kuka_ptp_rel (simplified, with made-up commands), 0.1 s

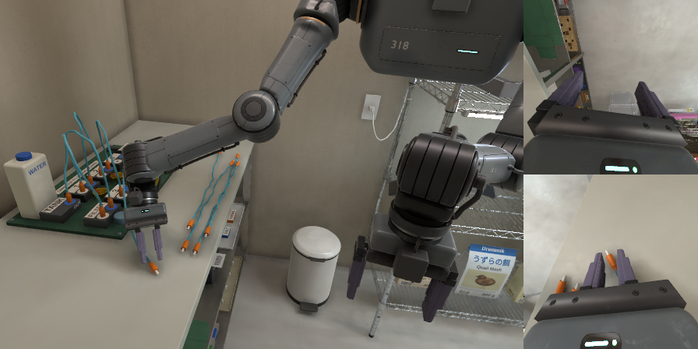R joints 40 11 86 52 59 -87 4, 431 -524 37, 51 44 -74, 65 -76 0, 24. L joints 32 -14 -32 74 20 -110 15, 535 -31 226, 0 0 -100, 0 100 0, 94. Torso joints 617. Base. Camera 905 -124 590, -84 -25 -48, -32 95 6

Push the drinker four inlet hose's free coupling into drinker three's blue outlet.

R: PTP_REL {A1 0.24, A2 0.40, A3 1.56, A4 -1.30, A5 -1.53, A6 1.52, A7 0.48}
